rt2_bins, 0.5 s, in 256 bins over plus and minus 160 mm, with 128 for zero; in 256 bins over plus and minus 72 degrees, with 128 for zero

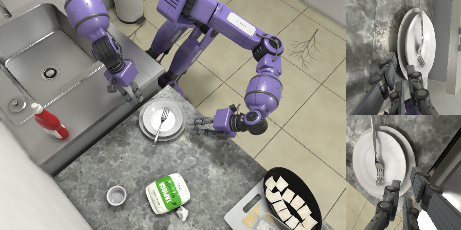R 439 350 117, -18 35 -92, 41 -82 -39, 12. L 302 559 58, 49 -64 -59, 36 -47 81, 12. Camera 660 854 1044, -28 -35 -90, -81 58 3

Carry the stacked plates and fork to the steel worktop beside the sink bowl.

0 128 128 128 128 128 128 230 128 127 118 127 128 128 231
